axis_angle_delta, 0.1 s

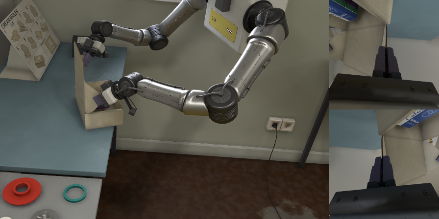R 609 -227 160, 59 48 -65, -63 77 0, 2. L 630 77 162, 52 -56 -64, 74 68 1, 3. Base. Camera 956 1243 965, -38 -73 -57, -91 40 10

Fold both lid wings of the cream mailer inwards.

right position: -0.7 0.9 -0.1; rotation: 0.01 -0.05 -1.00 9.0; gripper: 0.4
left position: -0.9 -0.8 -0.2; rotation: -0.04 -0.07 1.00 9.0; gripper: 0.5
base: 0.0 0.0 0.0
